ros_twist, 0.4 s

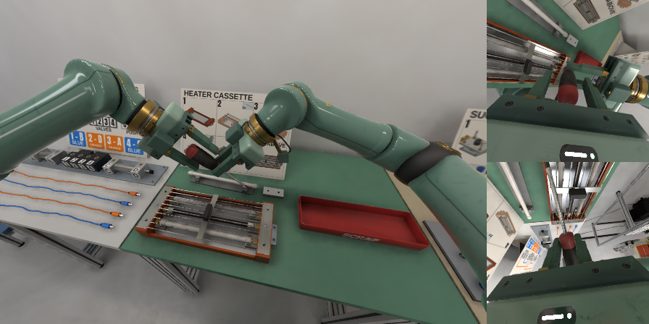R 462 13 195, 3 71 -70, -100 5 1, 26. L 468 44 222, -3 -66 -75, -3 -75 66, 60. Base. Head -8 43. Camera 172 -11 472, 73 -10 -68, -13 -99 0

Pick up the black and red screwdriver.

right_twist: {linear: {x: 0.000, y: 0.000, z: 0.000}, angular: {x: 0.00, y: 0.00, z: 0.00}}
right_gripper: {position: 0.000}
left_twist: {linear: {x: -0.013, y: -0.020, z: -0.018}, angular: {x: 0.00, y: 0.00, z: 0.00}}
left_gripper: {position: 0.046}
cmd_vel: {linear: {x: 0.000, y: 0.000}, angular: {z: 0.000}}
head: {pan: 0.00, tilt: 0.00}
